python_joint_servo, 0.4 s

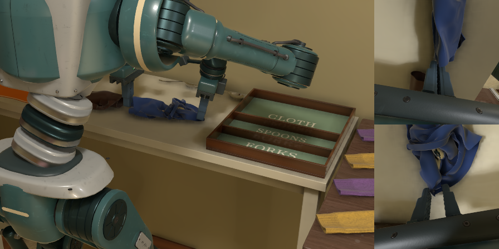R joints 57 48 -78 104 72 -73 -48, 425 -169 24, 1 20 -98, 98 20 5, 22. L joints 70 23 -95 99 71 -81 -15, 400 45 28, -1 0 -100, -100 6 1, 2. Torso joints 376. Base. Camera -886 -650 719, 82 33 -46, 38 -93 1
right.servo_j([0.994, 0.830, -1.360, 1.812, 1.258, -1.276, -0.832])
right.gripper.move(0.022)
left.servo_j([1.230, 0.397, -1.659, 1.725, 1.236, -1.414, -0.262])
left.gripper.move(0.002)
torso.move(0.376)
base.move(0.000, 0.000, 0.000)

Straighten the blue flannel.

right.gripper.move(0.016)
left.servo_j([1.230, 0.397, -1.659, 1.725, 1.236, -1.414, -0.263])
left.gripper.move(0.000)
